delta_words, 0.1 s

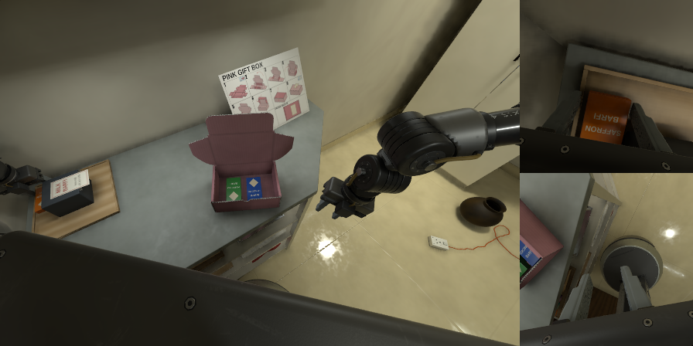R 192 509 233, -20 98 8, 90 21 -37, 40. L -813 624 376, -12 96 23, 86 -2 52, 67. Base. Head 11 54. Camera 652, 0 81 58, 100 0 0

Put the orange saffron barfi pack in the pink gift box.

R right 0 L up 1 close 40 B500500500 E499500
